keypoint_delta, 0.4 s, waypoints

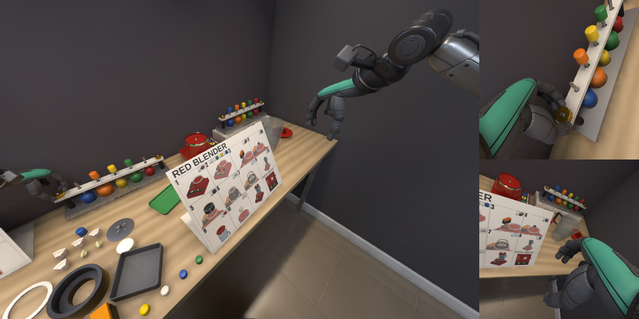R 218 205 387, -1 100 -1, -26 1 97, 63, tips 15 7 125, 24 85 125, 6 85 125, -10 40 66, -22 39 59. L -665 460 374, 1 100 1, 2 1 -100, 27, tips 18 -25 124, 24 -68 125, 6 -68 125, -10 -42 56, -22 -42 51. Base. Head 0 36. Camera 571, 0 63 78, 100 0 0

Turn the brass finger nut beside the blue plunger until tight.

R500500500501500495499500504t500500500i500500500m500500500r500500500l500500500 L500498501528500498473500499t498504500i500495500m500496501r500501506l500502506 B500500500 E499499
